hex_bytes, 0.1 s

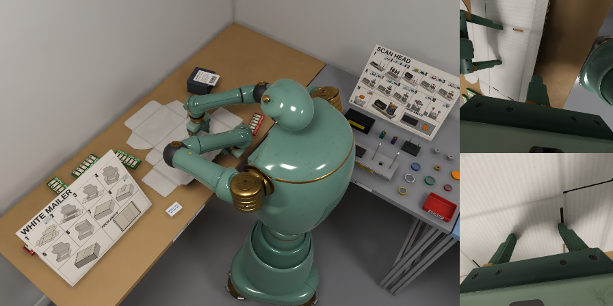R -132 1426 1141, 4 100 -3, 61 0 79, 86. L -23 1382 1020, -36 89 29, 70 46 -55, 0. Base. Camera 2301, 0 81 59, 100 0 0

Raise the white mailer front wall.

8008008008008008003858057B77FF8167FE801FFF800800800
